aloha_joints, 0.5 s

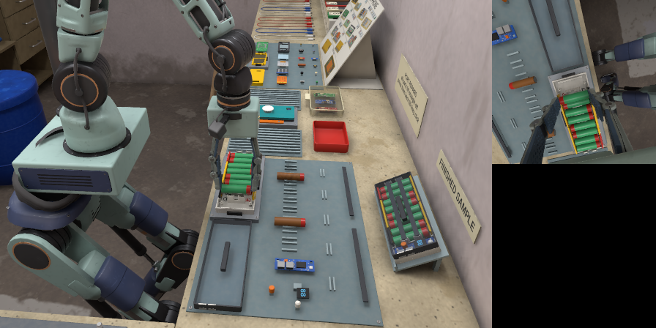R joints -14 10 -29 133 8 38 70, 355 -79 872, 0 0 -100, -100 2 0, 64. Torso joints 282. Camera 439 -811 1421, -7 82 -57, 100 8 -1
[-0.245, 0.182, -0.514, 2.320, 0.140, 0.664, 1.215, 0.46, 0.282]

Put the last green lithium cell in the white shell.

[-0.228, 0.224, -0.498, 2.331, 0.180, 0.616, 1.180, 0.39, 0.282]
